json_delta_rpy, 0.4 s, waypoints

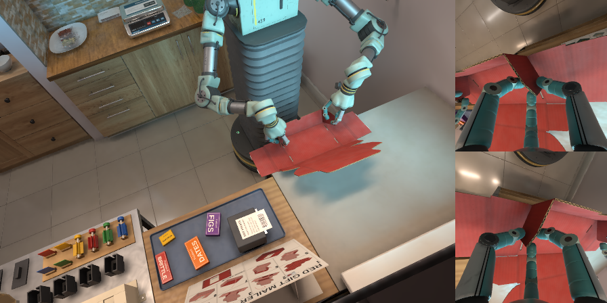R 506 -153 843, 2 30 -95, 26 92 29, 22, tips 0 -20 146, 15 9 146, -16 10 146. L 506 99 844, 1 -29 -96, -14 95 -29, 21, tips 0 19 147, 15 -11 146, -17 -9 147. Base. Camera 1121 -488 1802, -57 8 -82, 36 92 -16

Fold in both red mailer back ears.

{"right": {"position": {"x": -0.5, "y": -15.7, "z": 48.4}, "thumb": {"thumb_x": 0.0, "thumb_y": -0.1, "thumb_z": 0.0}, "index": {"index_x": 1.0, "index_y": 0.0, "index_z": 0.0}, "middle": {"middle_x": -0.5, "middle_y": -0.1, "middle_z": 0.0}}, "left": {"position": {"x": -0.4, "y": 15.4, "z": 48.6}, "thumb": {"thumb_x": 0.0, "thumb_y": 0.2, "thumb_z": -0.7}, "index": {"index_x": 1.7, "index_y": 1.4, "index_z": 0.4}, "middle": {"middle_x": 0.1, "middle_y": -0.8, "middle_z": 0.0}}, "base": {"forward": -0.2, "left": 0.0, "turn_left": 0.0}}
